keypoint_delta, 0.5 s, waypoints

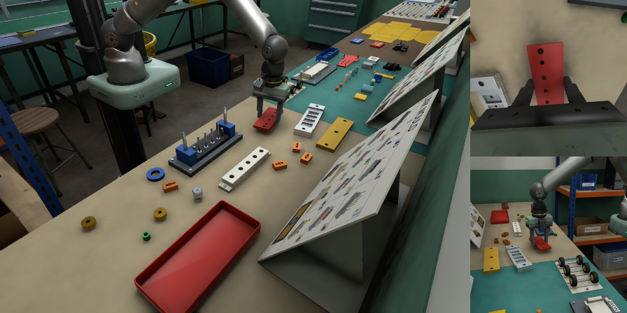R 116 486 826, 0 100 0, -89 0 46, 56. Camera 516, 0 63 78, 100 0 0

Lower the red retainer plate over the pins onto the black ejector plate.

R472399477489499502511499499
